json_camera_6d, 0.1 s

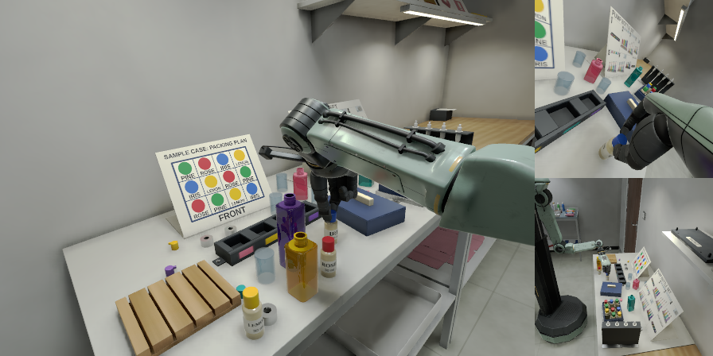R 145 75 646, 12 91 40, 56 -39 73, 8, tips 20 38 148, 21 76 149, 8 53 88, -13 48 79. Base. Camera 378, -7 -94 -33
{"arm": {"position": [0.145, 0.075, 0.646], "rotation": [-0.822, -0.129, 0.555, 0.556, -0.393, 0.732], "gripper": 0.008, "thumb": [0.020, 0.038, 0.148], "index": [0.021, 0.076, 0.149], "middle": [0.008, 0.053, 0.088], "ring": [-0.013, 0.048, 0.079]}, "base": [0.000, 0.000, 0.000]}

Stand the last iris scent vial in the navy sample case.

{"arm": {"position": [0.144, 0.069, 0.644], "rotation": [-0.822, -0.129, 0.555, 0.556, -0.393, 0.732], "gripper": 0.000, "thumb": [0.021, 0.048, 0.146], "index": [0.022, 0.067, 0.147], "middle": [0.008, 0.053, 0.084], "ring": [-0.013, 0.048, 0.075]}, "base": [0.000, 0.000, 0.000]}
